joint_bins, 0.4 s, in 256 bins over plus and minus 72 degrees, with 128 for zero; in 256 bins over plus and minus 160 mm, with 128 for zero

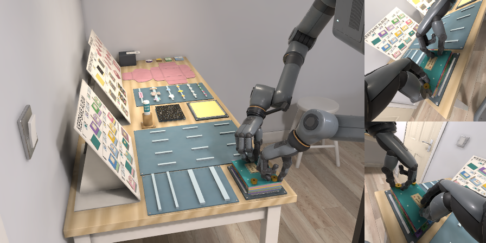R joints 13 42 -71 105 17 -19 33, 370 19 52, -9 33 -94, 67 72 19, 10, tips 17 34 123, 25 60 124, 6 60 125, -13 40 67. L joints -24 37 -47 117 -19 -43 44, 319 118 49, -1 -1 -100, -95 32 0, 16, tips 16 -28 124, 25 -60 125, 6 -60 125, -13 -40 67. Torso joints 831. Base. Camera 515 1028 649, 7 -90 -42, -100 -6 -3

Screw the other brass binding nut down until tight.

128 128 128 128 128 128 128 33 128 128 128 128 128 128 128 128 128 128 128 128 137 141 122 131 143 134 119 0 132 98 114 128 141 121 128 140 120 128 128 125 128 128 128 128
